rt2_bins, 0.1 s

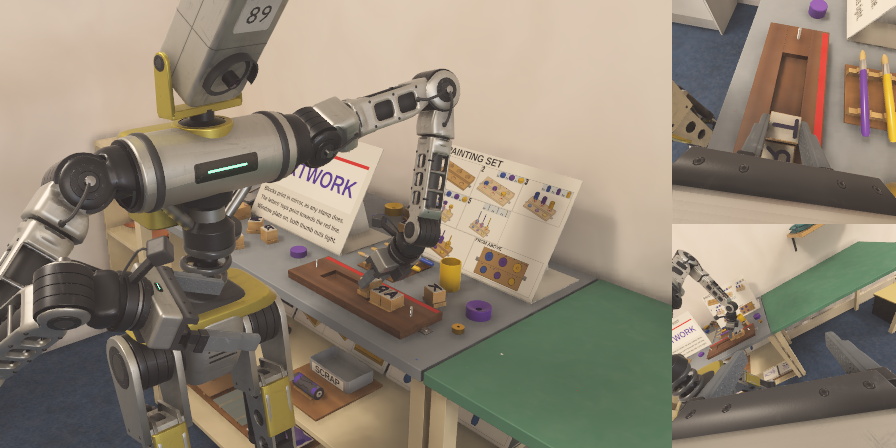R 388 -172 1141, 10 92 -38, 97 -18 -18, 110. L 9 418 855, -64 -8 -76, -1 100 -10, 39. Base. Camera 1087 -576 1579, -72 59 -37, 64 77 0

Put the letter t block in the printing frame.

0 128 128 128 128 128 128 0 128 129 128 128 128 128 187 128 128 128
